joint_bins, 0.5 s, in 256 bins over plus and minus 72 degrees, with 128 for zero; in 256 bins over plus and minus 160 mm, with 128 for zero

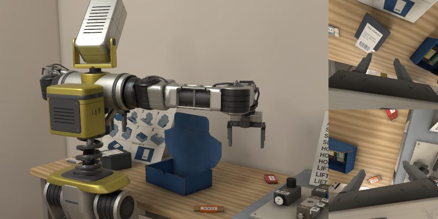R joints 103 93 -104 112 89 -82 4, 357 -439 212, 12 4 -99, 25 -97 -1, 106. L joints 97 50 -102 114 92 -82 61, 400 192 203, 0 0 -100, -4 -100 0, 62. Torso joints 476. Base. Camera -1141 -1015 617, 84 52 -17, 52 -85 -2

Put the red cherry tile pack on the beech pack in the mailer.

124 120 126 120 126 139 132 202 128 128 128 128 128 128 128 144 128 128 128 128
